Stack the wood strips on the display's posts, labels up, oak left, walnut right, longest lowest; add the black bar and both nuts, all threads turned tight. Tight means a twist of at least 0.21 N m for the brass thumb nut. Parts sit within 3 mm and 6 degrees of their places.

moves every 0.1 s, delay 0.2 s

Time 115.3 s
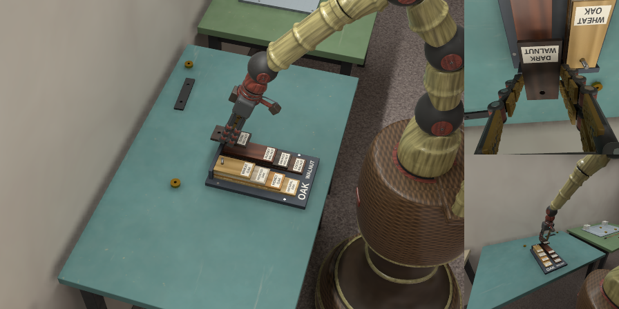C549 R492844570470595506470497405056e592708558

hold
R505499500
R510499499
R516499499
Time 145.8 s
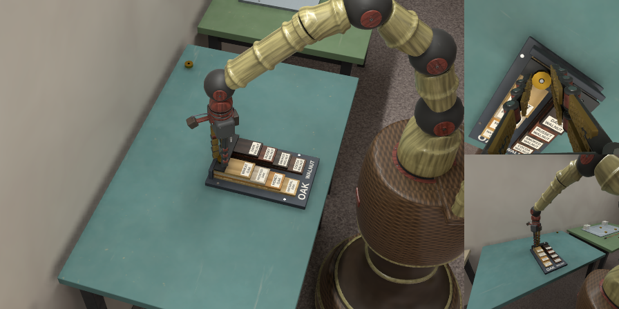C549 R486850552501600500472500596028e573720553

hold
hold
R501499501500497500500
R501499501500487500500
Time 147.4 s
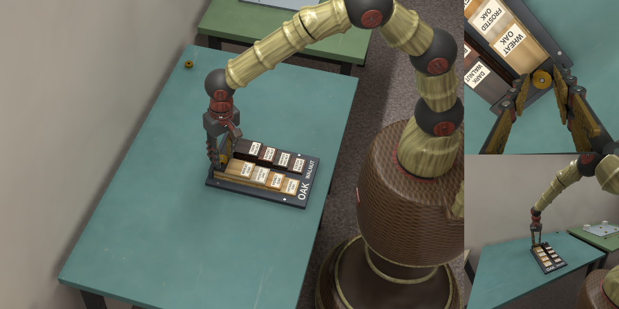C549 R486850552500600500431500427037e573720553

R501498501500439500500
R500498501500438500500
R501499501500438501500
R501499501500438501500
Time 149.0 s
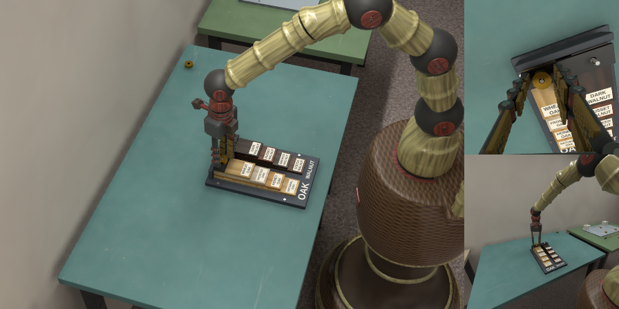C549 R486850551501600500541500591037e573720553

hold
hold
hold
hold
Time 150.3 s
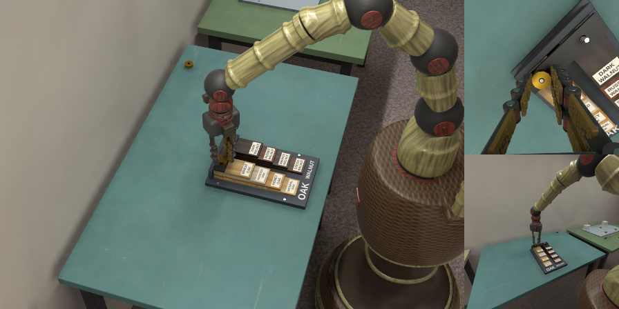C549 R486850552501600500595499532028e573720553

R501499501500562500500
R501499501499562500500
R501499501499562500500
R501499501500562500500
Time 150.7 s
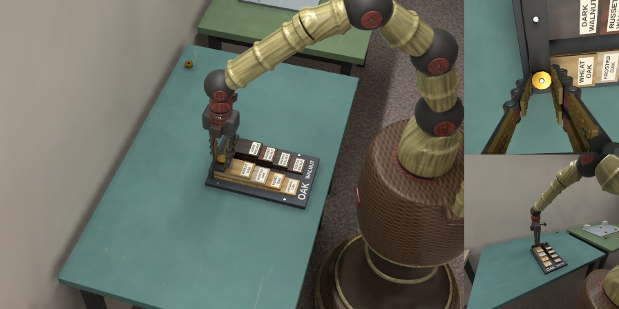C549 R486850552501600500585499447028e573720553

R501499501500561500500
R501499501500561500500
R501499502500562501500
R501499502500562501500
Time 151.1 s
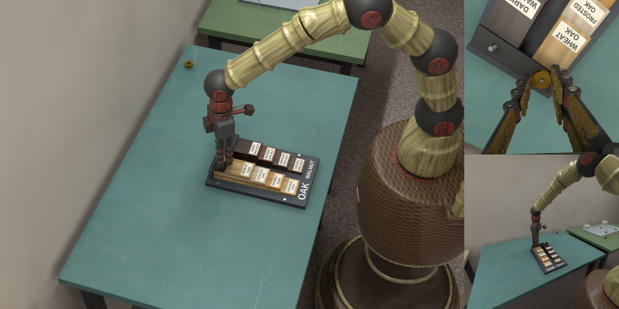C549 R486850552501600500513500401028e573720553

R501499501500562500500
R501499501500561500500
R501499501500561500500
R501499501500562500500
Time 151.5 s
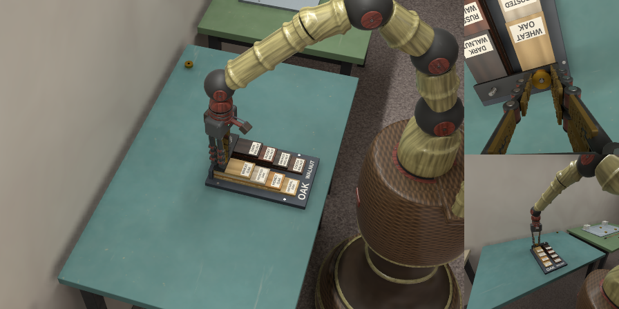C549 R486851552501600500431500427028e573720553

R501499501500562500500
R501499501500562500500
R501499501500562500500
R501499501500562500500
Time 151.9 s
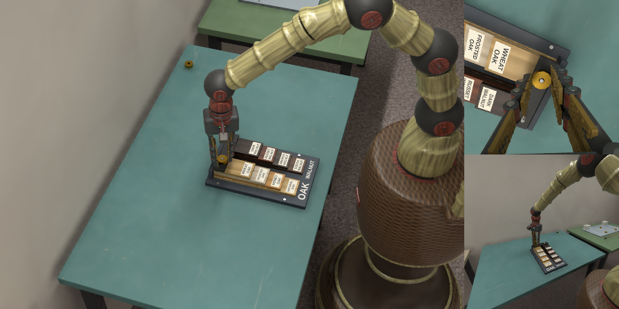C549 R486851552501600500400501507028e573720553

R501499501500561500500
R501499501500559500500
R501499501500550500500
R501499501500538500510
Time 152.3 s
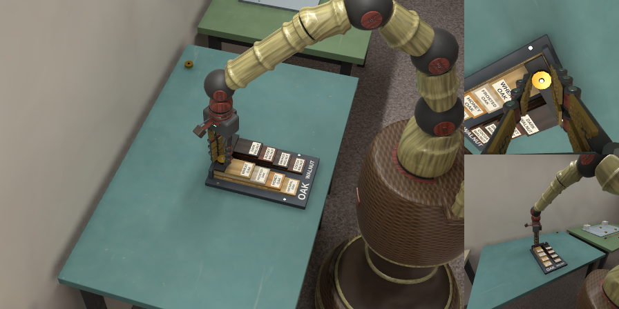C549 R486851552501600500441501581028e573720553

R501499501500521500509
hold
hold
hold
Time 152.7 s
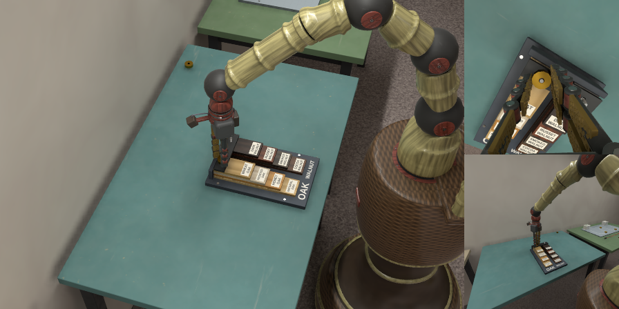C549 R486851552501600500473500596028e573720553

hold
R501498501500498500500
R501498501500486500500
R501498501500472501500
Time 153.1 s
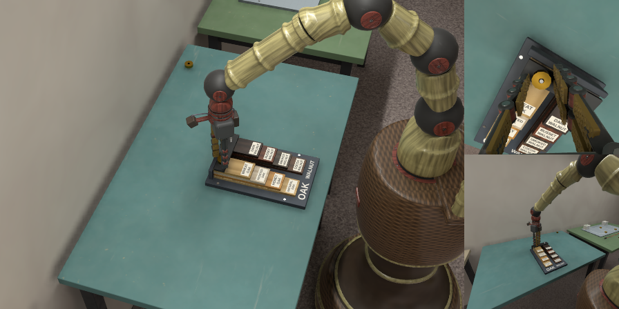C549 R486851552501600500472500596038e573721553

R501498501500456501500
R502498501500445500500
R501498501500440500500
R501499501500439500500
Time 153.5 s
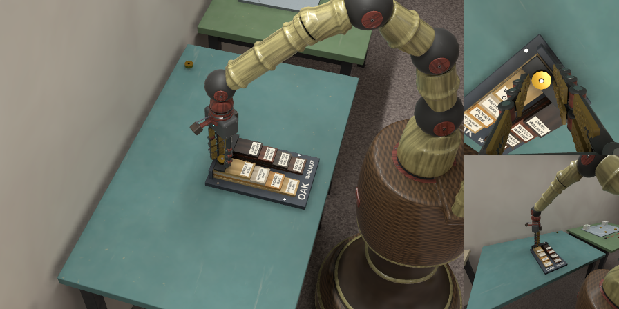C549 R486851552500600500424500566038e573720553

R501499501500438500500
R501498501500438500500
R501498501500439500500
R501498501500439500500
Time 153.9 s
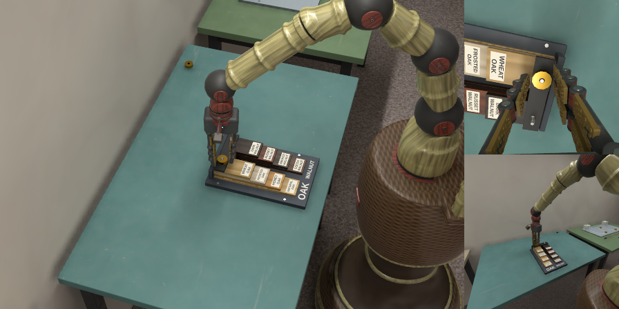C549 R486851552500600500401500483038e573720553

R501499501500438500500
R500498501500438500500
R500498502500439500500
R501498501500440500463
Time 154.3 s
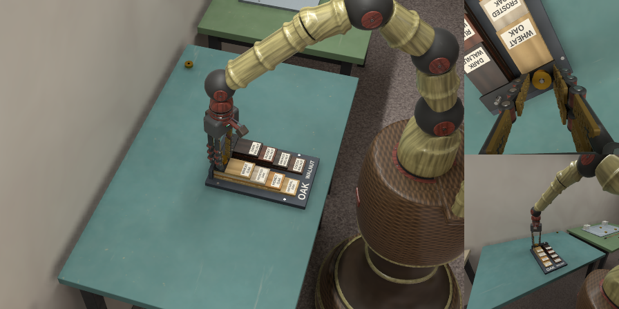C549 R486851552500600500450500413038e573720553

R501499501500449500500
R501499501500461500500
R501498501500479500500
R501498501500492501500
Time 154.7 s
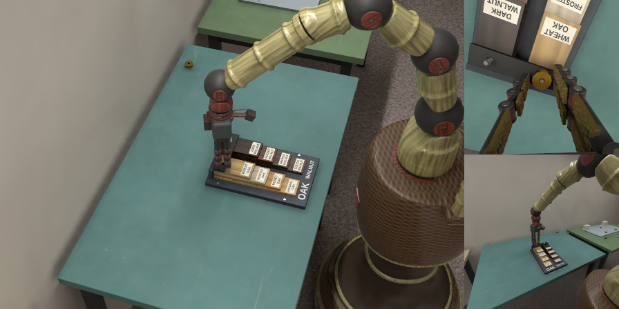C549 R486851552501600500521500402032e573721553

hold
Re492499499
hold
hold
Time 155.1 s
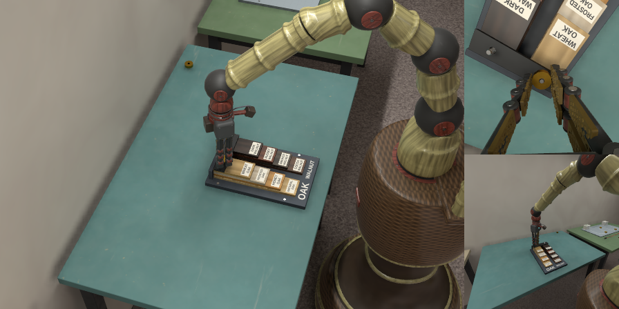C549 R486851552500600500528500404028e573720553

hold
R501498501500512500500
R501498501500524500500
R501498501500538500500
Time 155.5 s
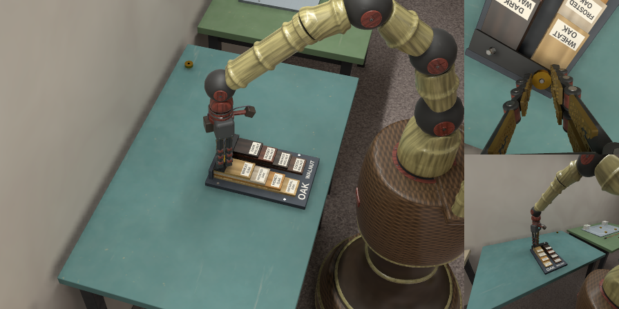C549 R486851552500600500522500402028e573720553

R501498501500549500500
R501498501500555500500
R501498501500555500500
R501498501500555500500
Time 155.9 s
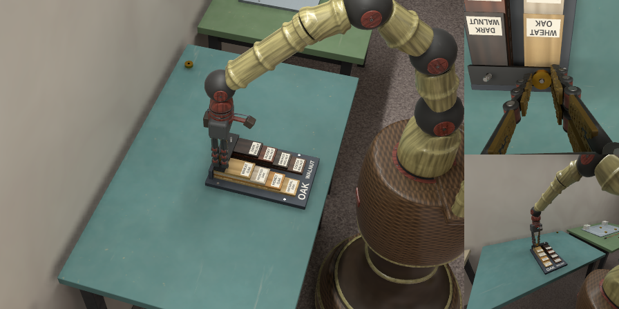C549 R486851552500600500459500409028e573720553

R501498501499556500500
R501498501499556500500
R501498501500556500500
R501498501500556500500
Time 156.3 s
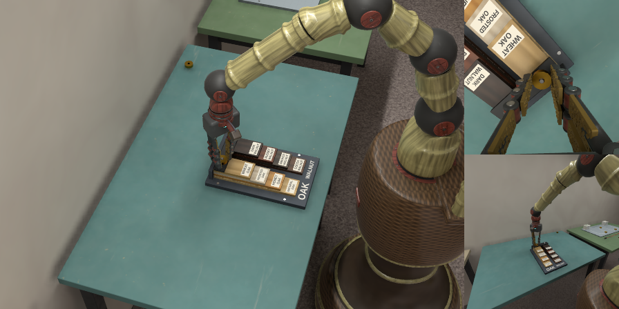C549 R486851552501600500406500465029e573720553

R501498501500554500500
R501498501500545500500
R501498501500534501500
R501499501500519501500
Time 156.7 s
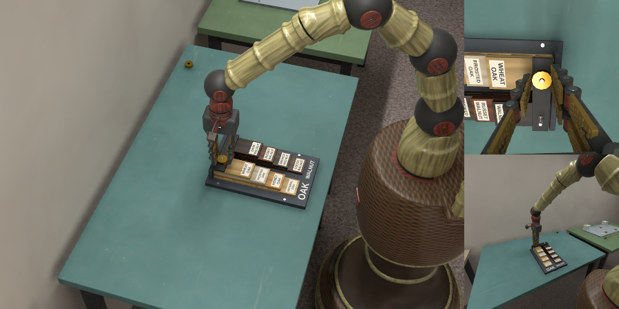C549 R486851552501600500407501537029e573720553

hold
hold
hold
R501499501500520500500
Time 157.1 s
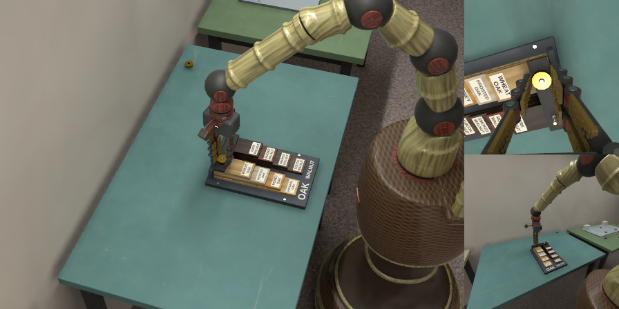C549 R486851551500600500414500551028e573720553

R501499501500536500500
R501499501500530500500
hold
hold
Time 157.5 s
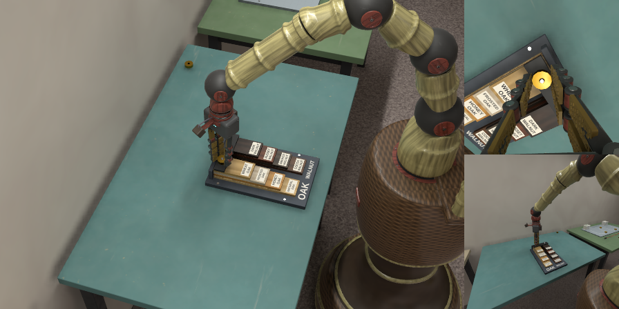C549 R486851552500600500436500577029e573720553

hold
R501498501500517500500
R501498501500531500500
R501498501500525500500
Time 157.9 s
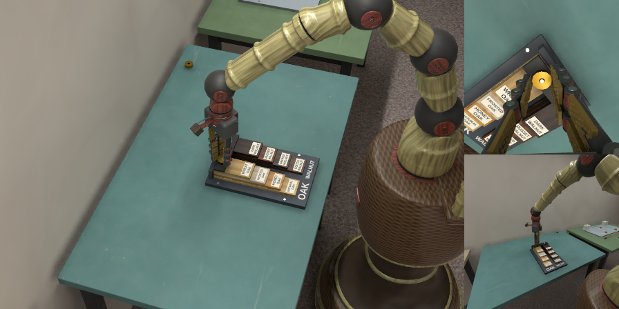C549 R486851551501600500443500582029e573720553

hold
hold
hold
R501498501500503500500
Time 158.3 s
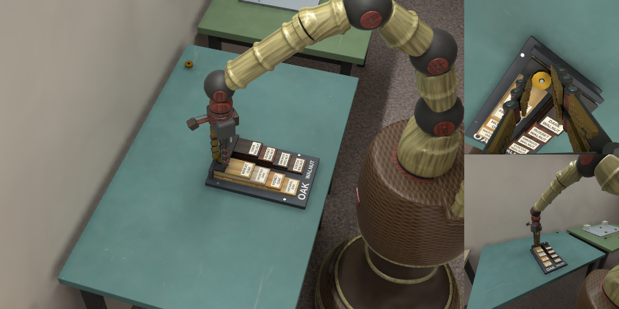C549 R486851552501600500462500593028e573720553

R501498501500504500500
hold
R501498501499502501500
hold
R501498501500501500500
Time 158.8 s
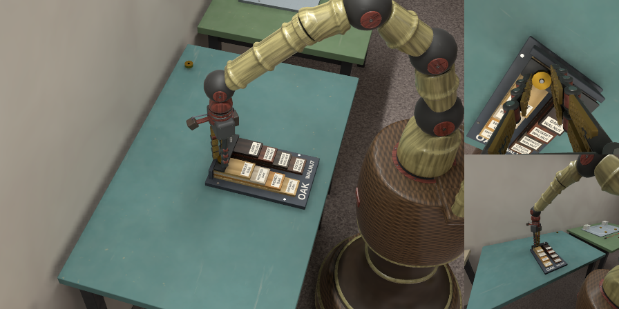C549 R486851552501600500465500594028e573720553

hold
hold
R501498501500503500500
R501498501500504500500
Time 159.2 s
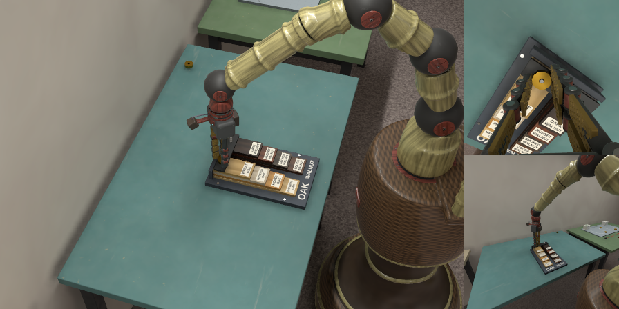C549 R486851552501600500466500594028e573720553

hold
hold
R501498501500501500516
hold
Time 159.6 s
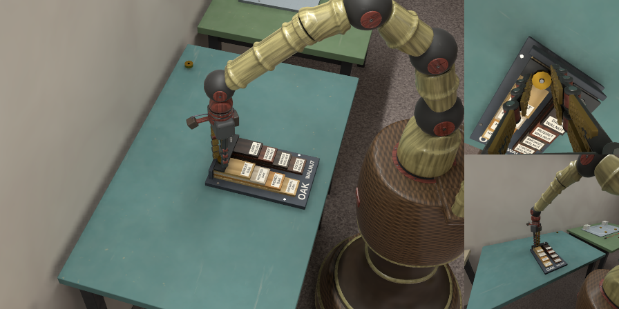C549 R486851552501600500468500595028e573720553

hold
hold
hold
hold
hold
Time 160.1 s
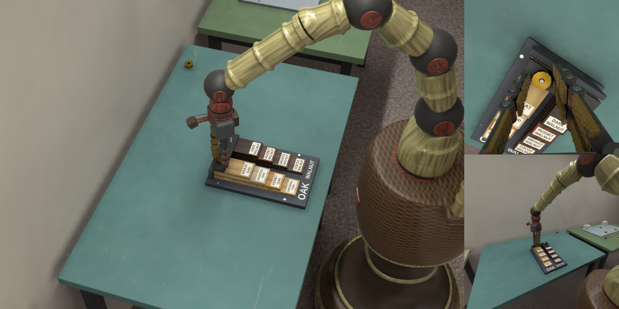C549 R486851552501600500469500595044e573720553

hold
R501492501
R501483502500499501500
R500469508500493501500
R499462517500485500500
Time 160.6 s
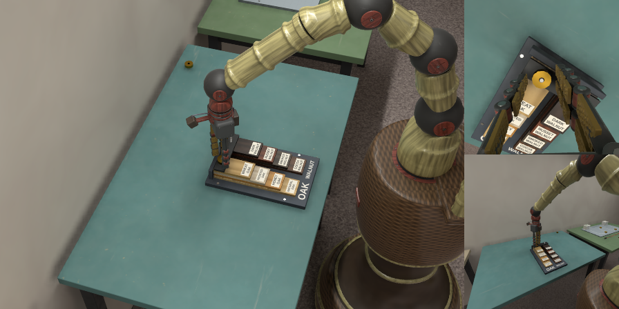C549 R486848552500600500469500595045e574719553

R495467532500471500500
R492479545500458499500
R489493552500451499500
R489503553500448500500
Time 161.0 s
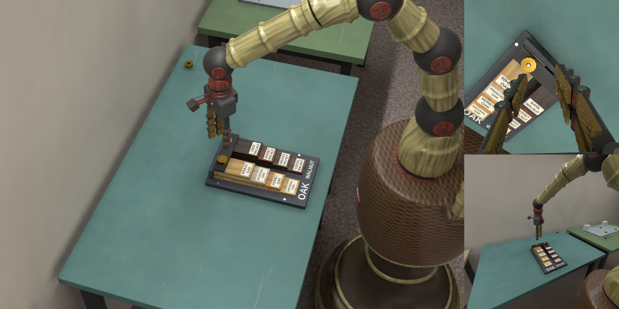C549 R484836563500600500435500576045e577716558

R490509553501448500500
R491509553501448500500
R491509553501448500500
R490509553501448501500
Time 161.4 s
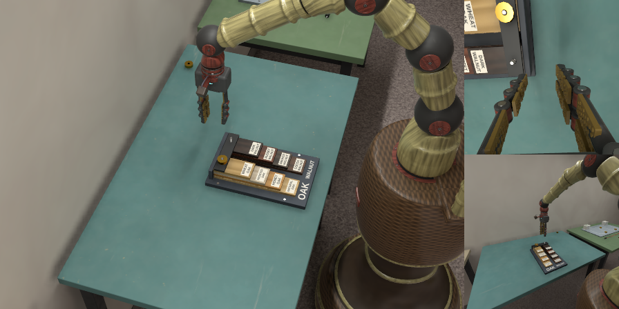C549 R479839585501600499401501513045e572720567

R490510552501448501500
R490510552501448501500
R490510552501448500500
R490509552501448500500
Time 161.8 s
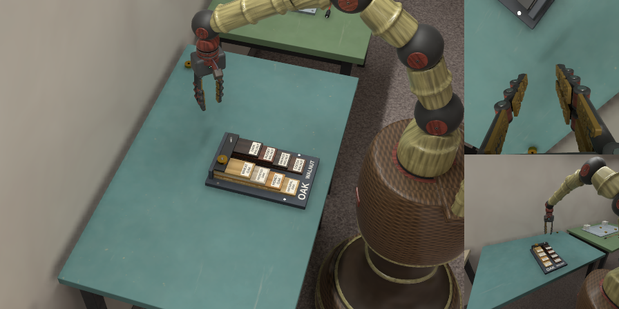C549 R475843607500600499418500442045e565727577

R490509551501448500500
R490509551501448501500
R491509551501448501500
R490509552501448501500
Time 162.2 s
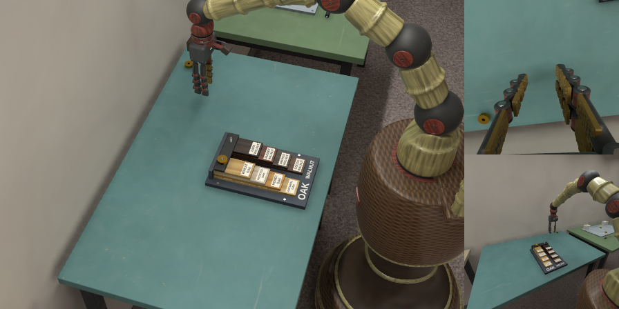C549 R471848629501600499479499402045e559736589

R490510551501448501500
R489510551502448501500
R490509550502449501500
R489508548501451501500
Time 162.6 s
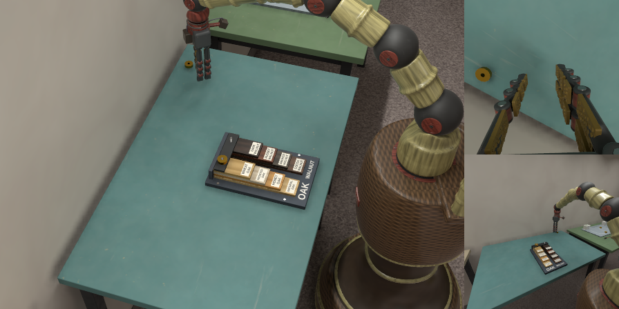C549 R467853651500600499551499414045e553749601

R487507542501458500500
R486506534501467500500
R484504522501480501500
R484503512501491501500
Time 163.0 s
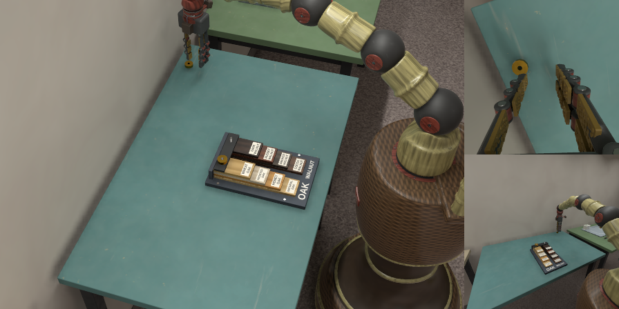C549 R461857670501600499591499459045e547767612

R488505504501497501500
R494508500
R499505498
R501500498
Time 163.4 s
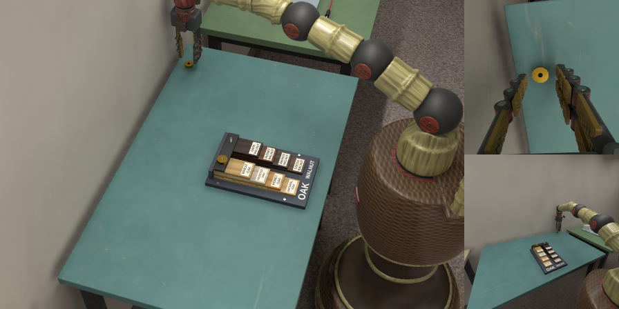C549 R456860674500600499594499467045e543780615

hold
hold
hold
hold
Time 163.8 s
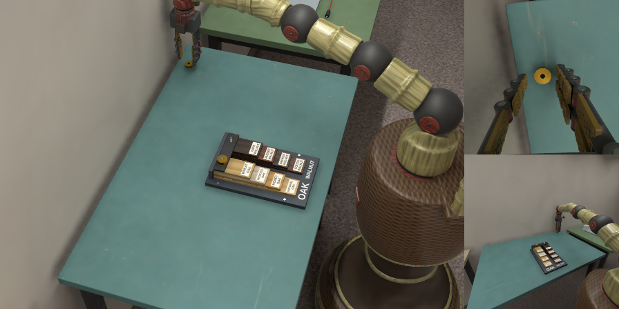C549 R455861674500600500594500466045e543781615

R503498497
R504498496
R504497496
hold
hold
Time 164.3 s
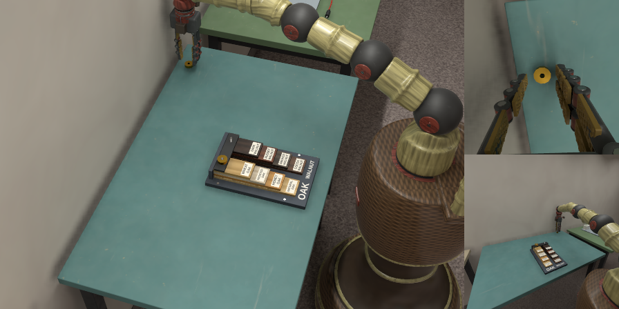C549 R456861673500600500594500466045e543779615

hold
R502505498500501500500
R502511497501502500460
R502515497500501500460
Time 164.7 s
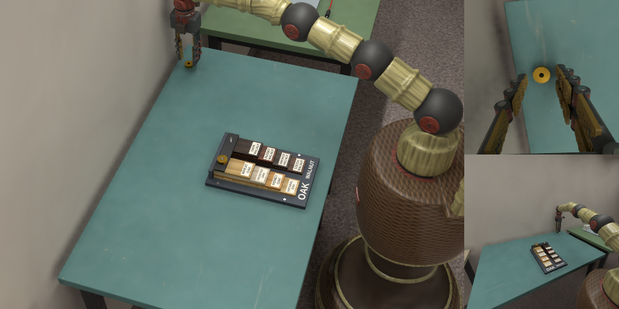C549 R456861673500600500594500466045e543780615

R502511498500500501460
R503506499
hold
R502497498501500500460
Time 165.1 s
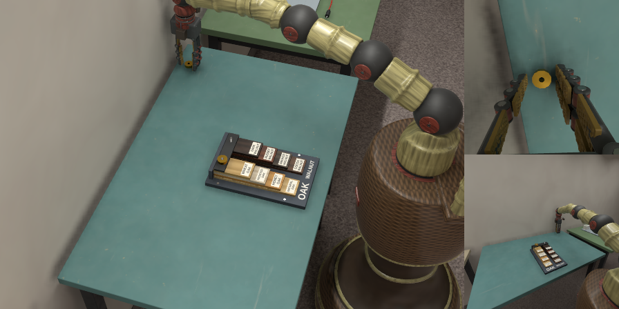C549 R456867673500600500594500465040e543781615

hold
hold
R502498499
hold
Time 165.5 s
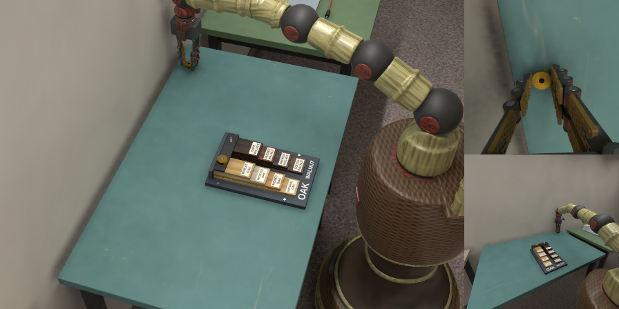C549 R456867673500600500594500465028e543780614

hold
hold
R502494498
R503490495500499500500
R507486486500495500500
